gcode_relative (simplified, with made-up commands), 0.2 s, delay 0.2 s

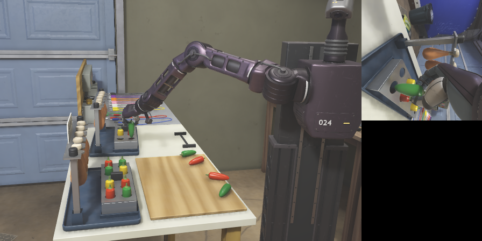R -286 -698 121, -66 -6 -75, 3 -100 6, 21, tips 12 20 105, 20 54 106, 5 53 106, -9 34 50, -18 34 45. Base. Camera 1145 -414 535, -96 -5 -27, -5 100 2

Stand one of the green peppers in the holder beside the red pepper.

G91 G1 X0.2 Y-0.8 Z-20.4 A0.1 B0.5 C0.0 S6.0
